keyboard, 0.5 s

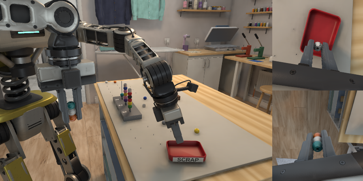R -147 196 386, 0 100 0, 83 0 56, 17. L 125 322 490, 32 95 2, 4 1 -100, 17. Base. Camera 1213, 0 33 94, 100 0 0

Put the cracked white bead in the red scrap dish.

R> x17 L> d1 f8 s1 l1 x17
